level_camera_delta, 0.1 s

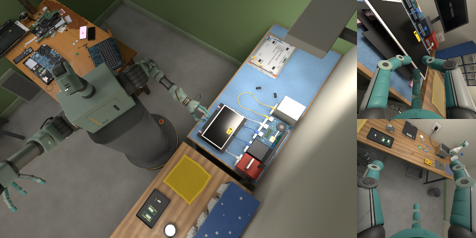R -809 934 -26, 48 63 -60, -75 -7 -66, 142, tips 0 -82 147, 71 41 147, -71 41 147. L 40 1291 440, 74 35 -57, 27 -94 -22, 28, tips 0 22 146, 19 -11 146, -19 -11 146. Base. Camera 1379, -10 94 32, 99 11 0

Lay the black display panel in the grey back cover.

R506491518498500501500 L504504513498500501501i500500500m500500500 B498502500
